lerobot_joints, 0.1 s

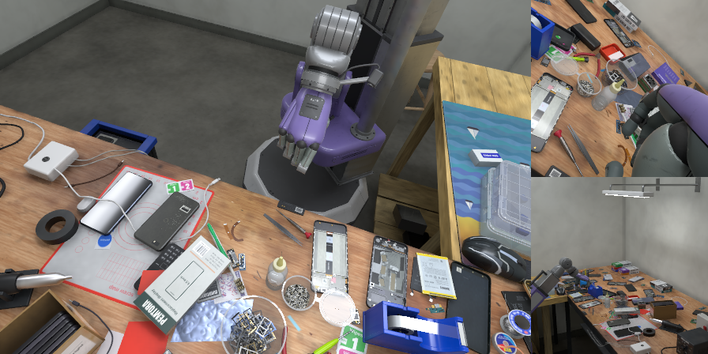R joints -51 130 90 -3 -93 5, 397 431 163, 0 0 -100, 71 70 0, 14, tips 17 25 104, 17 71 105, 6 37 87, -8 31 78, -18 32 70. Torso joints 251. Camera 661 742 601, -32 -54 -78, -90 42 8
{"j1.pos": -50.6, "j2.pos": 129.6, "j3.pos": 89.7, "j4.pos": -3.4, "j5.pos": -92.6, "j6.pos": 4.7, "grip.pos": 15, "thumb_x.pos": 17.2, "thumb_y.pos": 24.5, "thumb_z.pos": 103.6, "index_x.pos": 17.4, "index_y.pos": 71.1, "index_z.pos": 105.2, "middle_x.pos": 6.2, "middle_y.pos": 36.6, "middle_z.pos": 87.0, "ring_x.pos": -8.3, "ring_y.pos": 31.3, "ring_z.pos": 78.1, "little_x.pos": -18.2, "little_y.pos": 32.3, "little_z.pos": 70.5, "t1.pos": 251.0}

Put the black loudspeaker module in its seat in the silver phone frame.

{"j1.pos": -50.6, "j2.pos": 129.7, "j3.pos": 91.3, "j4.pos": -3.4, "j5.pos": -92.7, "j6.pos": 4.6, "grip.pos": 15, "thumb_x.pos": 17.1, "thumb_y.pos": 24.4, "thumb_z.pos": 103.7, "index_x.pos": 16.8, "index_y.pos": 70.9, "index_z.pos": 104.6, "middle_x.pos": 6.2, "middle_y.pos": 36.7, "middle_z.pos": 87.2, "ring_x.pos": -8.4, "ring_y.pos": 31.8, "ring_z.pos": 78.3, "little_x.pos": -18.3, "little_y.pos": 32.6, "little_z.pos": 71.0, "t1.pos": 225.3}
